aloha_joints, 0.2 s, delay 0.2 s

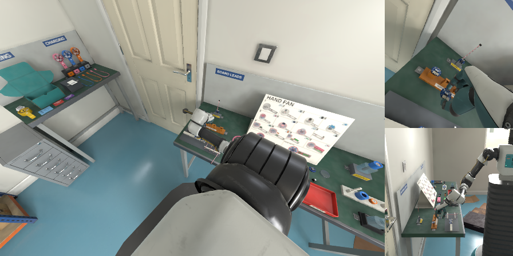R joints -6 34 94 -5 -81 84, 354 -527 862, 0 -3 -100, 22 -98 3, 14, tips 15 27 124, 15 68 125, 7 44 70, -10 40 63, -21 40 57. Torso joints 444. Base. Head -48 52. Camera 40 -61 1540, 41 -45 -79, -74 -67 0
[-0.106, 0.587, 1.632, -0.091, -1.413, 1.460, 0.14, 0.015, 0.027, 0.124, 0.015, 0.068, 0.125, 0.007, 0.044, 0.070, -0.010, 0.040, 0.063, -0.021, 0.040, 0.057, 0.444, 0.000, 0.000, 0.000, -0.838, 0.908]

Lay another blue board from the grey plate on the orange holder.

[-0.106, 0.687, 1.531, -0.004, -1.295, 1.450, 0.11, 0.015, 0.029, 0.123, 0.015, 0.065, 0.124, 0.006, 0.044, 0.071, -0.010, 0.040, 0.063, -0.021, 0.040, 0.057, 0.444, 0.000, 0.000, 0.000, -0.837, 0.908]
